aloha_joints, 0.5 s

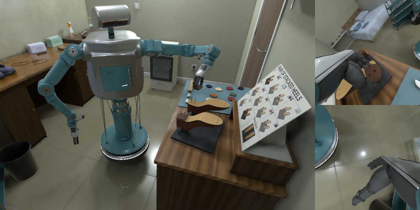R joints 31 51 -116 77 -15 -32 113, 108 -384 426, -49 -14 -86, 86 4 -50, 96, tips 15 -12 123, 21 106 124, 4 106 125. L joints -39 75 66 98 112 -83 -53, 381 505 946, 0 0 -100, -65 76 0, 54, tips 15 -10 124, 24 -79 125, 6 -79 125. Torso joints 220. Base. Camera 1329 40 1476, -82 17 -55, 20 98 1
[-0.676, 1.303, 1.144, 1.716, 1.956, -1.445, -0.922, 0.56, 0.015, -0.010, 0.124, 0.024, -0.079, 0.125, 0.006, -0.079, 0.125, 0.535, 0.884, -2.032, 1.349, -0.253, -0.554, 1.971, 1.00, 0.015, -0.012, 0.123, 0.021, 0.106, 0.124, 0.004, 0.106, 0.125, 0.220, 0.000, 0.000, 0.000]

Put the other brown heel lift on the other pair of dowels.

[-0.676, 1.603, 0.988, 1.675, 1.979, -1.135, -0.652, 0.41, 0.015, -0.016, 0.124, 0.024, -0.076, 0.125, 0.006, -0.076, 0.125, 0.535, 0.885, -2.031, 1.349, -0.255, -0.555, 1.972, 1.00, 0.015, -0.012, 0.123, 0.021, 0.106, 0.124, 0.004, 0.106, 0.125, 0.220, 0.000, 0.000, 0.000]
